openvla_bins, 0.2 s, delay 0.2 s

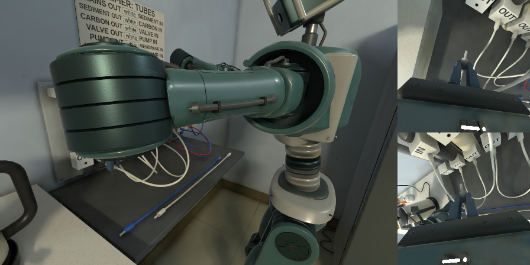R -178 -72 651, -58 79 19, 53 20 82, 12. L -258 97 560, -31 74 60, 45 -44 78, 12. Base. Camera 427, 4 -95 -30

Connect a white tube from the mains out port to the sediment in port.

106 125 141 128 124 128 1 106 130 142 129 132 129 0 128 128 128
